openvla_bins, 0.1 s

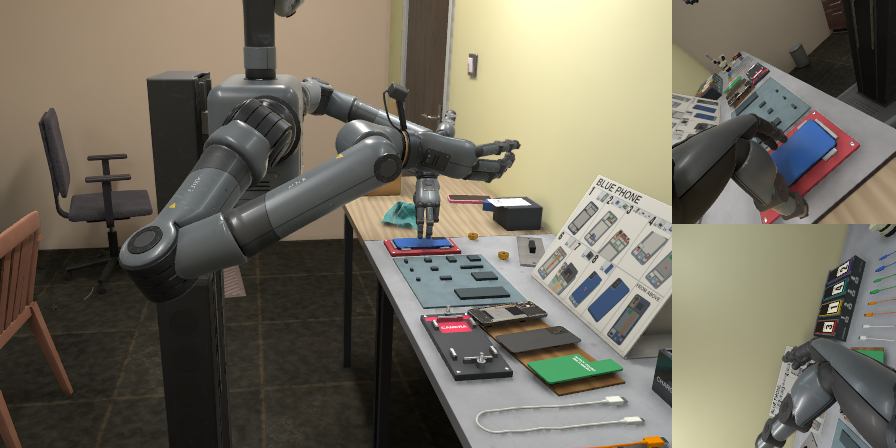R 240 -150 1039, 59 -41 70, 77 55 -33, 96, tips 17 -13 122, 29 106 123, 6 107 125, -18 107 121. L 242 8 1765, -1 93 37, -3 -37 93, 82, tips 17 3 124, 28 -96 125, 6 -96 124, -13 -40 66. Base. Camera 610, 1 -95 -31

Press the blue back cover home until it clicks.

128 128 128 128 128 128 255 128 128 128 128 128 128 128 128 128 128 128 128 127 126 133 134 128 129 219 128 128 128 128 128 128 128 128 128 128 128 128 128 128 128
